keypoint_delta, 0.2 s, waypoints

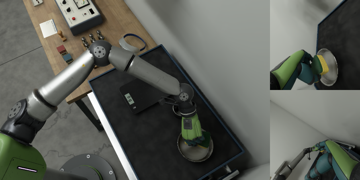R -189 688 2, 28 -8 96, 96 8 -27, 96, tips 15 -12 123, 21 106 124, 4 106 125, -13 107 122, -28 104 102. L 181 901 216, 51 85 -12, 25 -1 97, 24, tips 14 -19 125, 15 -73 126, 6 -43 72, -10 -41 64, -21 -40 58. Camera 1949, -7 89 44, 100 8 0

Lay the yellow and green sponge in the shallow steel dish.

R500500500 L499500500498499485505499515t500493499i501508499m500500500r500500500l500500500
